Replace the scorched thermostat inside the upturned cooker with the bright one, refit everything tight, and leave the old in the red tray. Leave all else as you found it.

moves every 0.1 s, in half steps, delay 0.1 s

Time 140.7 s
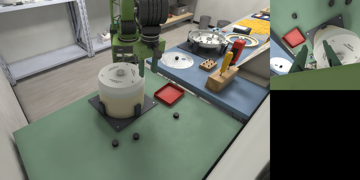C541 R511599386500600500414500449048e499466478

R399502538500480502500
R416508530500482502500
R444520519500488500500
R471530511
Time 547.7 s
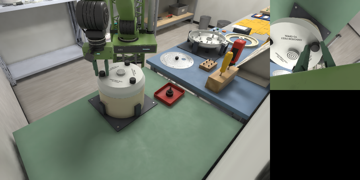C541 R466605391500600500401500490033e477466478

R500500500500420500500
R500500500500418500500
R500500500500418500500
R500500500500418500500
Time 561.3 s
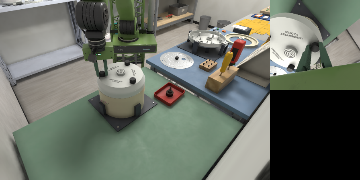C541 R466605391500600500401500490024e476466478

R500500502500582500500
R500500502500580502500
R500500502502580502500
R500500502502582500500
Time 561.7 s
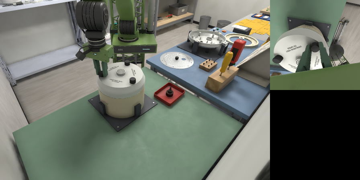C541 R466605391500600499413501550024e476466478

R502500502500582500500
R502500502500580500500
R502500502500580500500
R502500502500582500500
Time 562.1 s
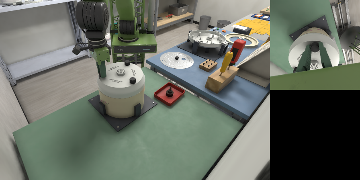C541 R466605391500600499458500591024e477466478

R502500502502582500500
R502500500502582500500
R502500500500582500500
R502500500500580500500
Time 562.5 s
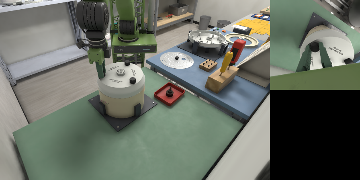C541 R466605391499600500519500598024e477466478

R502500500500580498500
R502500500500582498500
R502500500500582498500
R502500500500580500500
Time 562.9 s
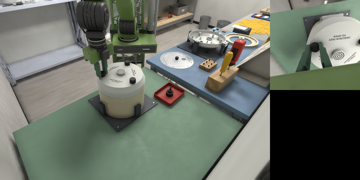C541 R466605391499600500572501569024e477466478

R502500500500580500500
R502500500500572498500
R502498500500540498500
R502498500500512498500
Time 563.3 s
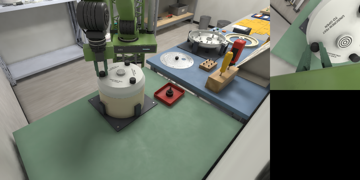C541 R466605392499600500598501518024e477466478

hold
hold
R500498500500488500510
R500498500500472500509
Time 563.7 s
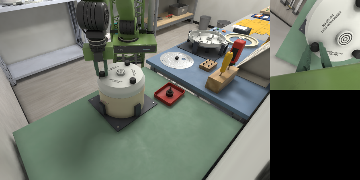C541 R466605392500600500599500512024e477466478

R502498500500448498500
R500500500500428498500
R500502500500420500500
R500500500500418500500
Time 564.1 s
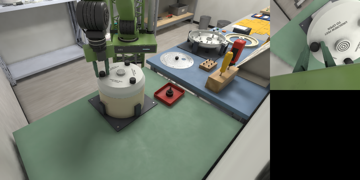C541 R466605391500600500588500547034e477466478

R500500500500418500500
R500500500500418500500
R500500500500418500500
R500500500500418500500
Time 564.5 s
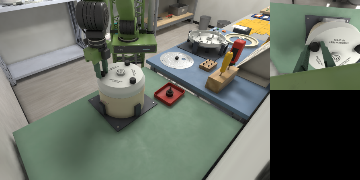C541 R466605391500600500544500590033e477466478

R500500500500418500500
R500500500500418500500
R500500500500420500500
R500500500500420500500
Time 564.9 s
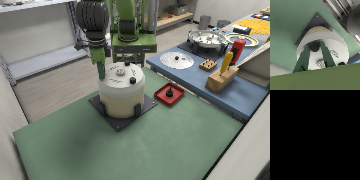C541 R466605391500600500483500599033e476466478

R500500500500420500500
R500500500500420500500
R500500500500422500500
R500500500500422500500
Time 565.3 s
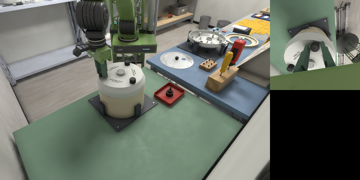C541 R466605392500600500430500571033e476466478

R500500500500422500500
R500500500500420500500
R500500500500420500500
R500500500500422500500
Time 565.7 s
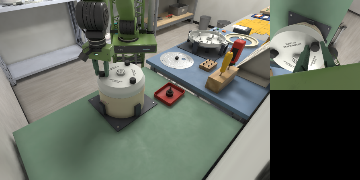C541 R466605392500600500402500519033e476466478

R500500500500422500500
R500500500500420500500
R500500500498418500500
R500500500498418500500
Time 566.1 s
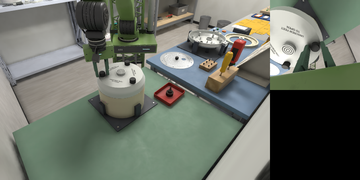C541 R466605392500600500408500460033e476466478

R500500500500418500500
R500500500500418500500
R500500500500418500500
R500500500500418500500
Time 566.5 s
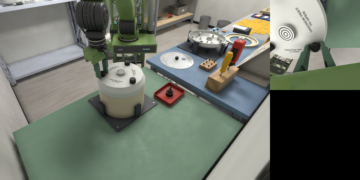C541 R466605391501600500449500414033e476466478

R500500500500418502500
R500500500500418502500
R500500500500418500500
R500500500500418500500
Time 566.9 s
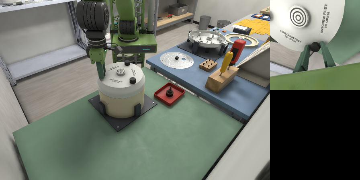C541 R466605392500600500509500400033e477466478

R500500500500418500500
R500500500500418500500
R500500500500418500500
R500500500500418500500
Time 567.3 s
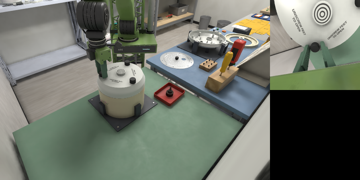C541 R466605391500600500565500424033e477466478

R500500500500428500500
R500500500500460500500
R500498500500488500500
hold
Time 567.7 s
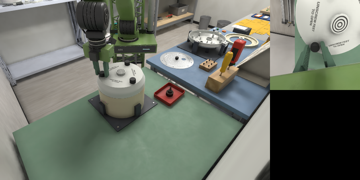C541 R466605392500600500593500464033e477466478

hold
R500500500500500500485
hold
hold
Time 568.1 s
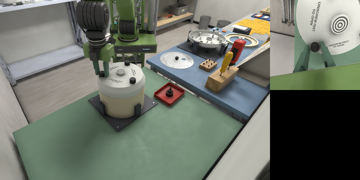C541 R466605391500600500594500465032e477466478

hold
hold
hold
R500500500500512500490
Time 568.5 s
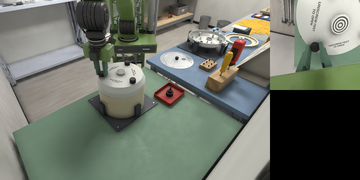C541 R466605391500600500594500465024e477466478

R500500500500542500500
R500500500500568500500
R500500500500580500500
R500500500500582500500
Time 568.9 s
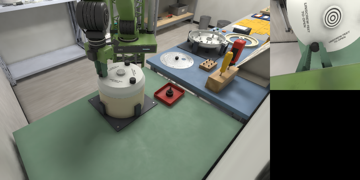C541 R466605391500600500575500434024e477466478

R500500500500582500500
R500500500500580500500
R500500500500580500500
R500500500500582500500
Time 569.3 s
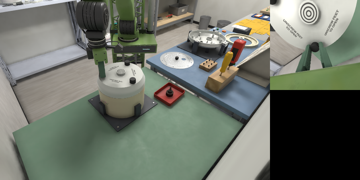C541 R466605391500600500523500403024e477466478

R500500500500582500500
R500500500500580500500
R500500500500580500500
R500500500500582500500
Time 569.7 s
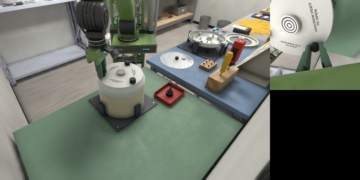C541 R466605391500600500462500407024e477466478

R500500500500582500500
R500500500500582500500
R500500500500582500500
R500500500500580500500
